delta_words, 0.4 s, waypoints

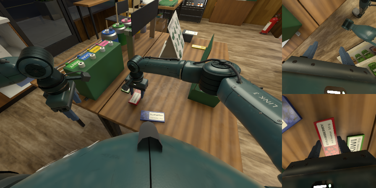R -23 486 402, 0 100 1, -92 -1 38, 53. L -254 362 227, 0 100 0, 23 0 -97, 71. Base. Head 3 50. Camera 515, 0 77 64, 100 0 0

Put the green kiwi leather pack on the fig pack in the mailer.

R right 10 up 59 near 1 tipaway 0 close 2 L right 31 down 10 away 46 ccw 9 E500500
